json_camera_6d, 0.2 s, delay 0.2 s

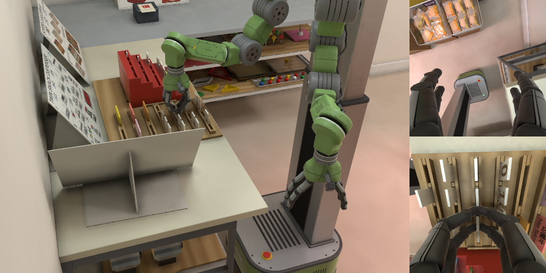R -104 -104 1712, -2 80 60, -95 18 -27, 0, tips 18 -6 146, 18 6 145, -18 8 147, -18 -8 147. L 306 176 1282, -2 80 59, -100 -2 -1, 126, tips 18 74 147, 18 -74 147, -18 -74 147, -18 74 147. Base. Camera 1872, 2 -80 -60
{"right": {"position": [-0.104, -0.104, 1.712], "rotation": [0.319, 0.569, -0.758, -0.947, 0.177, -0.267], "gripper": 0.000, "thumb": [0.018, -0.006, 0.146], "index": [0.018, 0.006, 0.145], "middle": [-0.018, 0.008, 0.147], "ring": [-0.018, -0.008, 0.147]}, "left": {"position": [0.306, 0.176, 1.282], "rotation": [-0.005, 0.594, -0.804, -1.000, -0.017, -0.006], "gripper": 0.126, "thumb": [0.018, 0.074, 0.147], "index": [0.018, -0.074, 0.147], "middle": [-0.018, -0.074, 0.147], "ring": [-0.018, 0.074, 0.147]}, "base": [0.000, 0.000, 0.000]}

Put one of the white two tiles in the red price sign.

{"right": {"position": [-0.107, -0.151, 1.689], "rotation": [0.319, 0.569, -0.758, -0.948, 0.178, -0.266], "gripper": 0.000, "thumb": [0.019, 0.003, 0.141], "index": [0.018, -0.008, 0.138], "middle": [-0.018, -0.009, 0.138], "ring": [-0.018, 0.009, 0.138]}, "left": {"position": [0.306, 0.176, 1.282], "rotation": [-0.005, 0.594, -0.805, -1.000, -0.017, -0.006], "gripper": 0.126, "thumb": [0.018, 0.074, 0.147], "index": [0.018, -0.074, 0.147], "middle": [-0.018, -0.074, 0.147], "ring": [-0.018, 0.074, 0.147]}, "base": [0.000, 0.000, 0.000]}
